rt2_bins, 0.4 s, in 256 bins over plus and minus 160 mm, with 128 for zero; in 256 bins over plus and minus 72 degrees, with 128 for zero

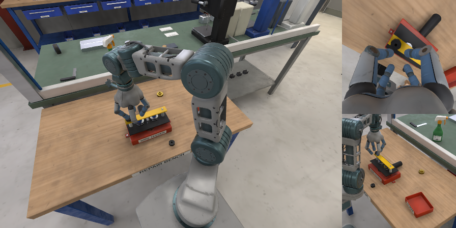R 466 58 169, -1 0 -100, -25 -97 0, 44, tips 0 -31 158, 32 0 157, 0 32 158, -31 0 158. Base. Camera 7 125 687, 56 -31 -76, -48 -88 0

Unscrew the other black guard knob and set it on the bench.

0 144 143 108 127 128 111 185 128 128 128 128 128 128 128 128 128 128 128 128 128 128 128
